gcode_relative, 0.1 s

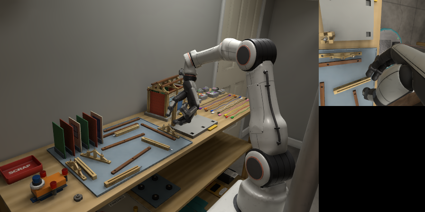R 561 -122 140, 27 70 -65, -59 -41 -69, 30, tips 21 41 176, 33 92 178, 9 92 178, -14 57 94, -30 55 85. Base. Camera -113 726 616, 63 -69 -36, -73 -68 4

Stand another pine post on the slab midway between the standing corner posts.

G91 G1 X-2.1 Y7.8 Z-3.3 A-5.4 B-0.4 C5.4 S30.1
